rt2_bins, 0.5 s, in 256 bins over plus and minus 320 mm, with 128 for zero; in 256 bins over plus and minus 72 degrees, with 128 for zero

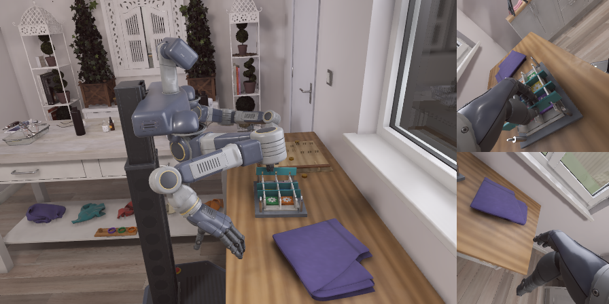R 140 -526 202, 0 0 -100, 96 -27 0, 96, tips 15 -12 123, 21 106 124, 4 106 125, -13 107 122, -28 104 102. L 432 72 110, -1 -2 -100, 18 98 -2, 1, tips 15 -40 124, 24 -55 125, 7 -56 125, -10 -43 56, -22 -42 51. Base. Camera 113 -1178 755, 10 91 -40, 99 -13 -5

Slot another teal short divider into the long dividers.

0 128 128 128 128 128 128 0 128 128 128 128 128 128 128 128 128 128 128 128 128 128 128 128 128 125 127 126 129 255 128 128 128 128 128 128 128 128 128 128 128 128 128 128 128 128 128 128
